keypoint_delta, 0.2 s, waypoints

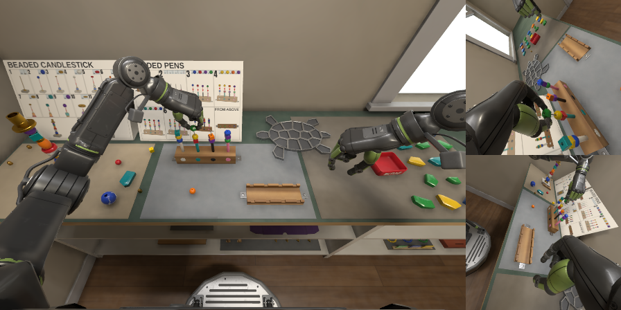R 280 391 281, 0 100 -1, -94 0 35, 16, tips 15 25 124, 15 69 125, 7 43 74, -10 40 66, -21 39 59. L -126 401 451, 0 97 25, -100 0 0, 7, tips 14 -31 124, 15 -61 126, 7 -44 68, -10 -41 61, -21 -41 55. Base. Head 0 50. Camera 564, 0 77 64, 100 0 0

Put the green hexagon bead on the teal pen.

R500500500496500501504500498t500500501i500500501m500500500r500501500l500500499 L500510500507500500493500500t501493499i501506499m500500500r500500500l500500499 B500500500
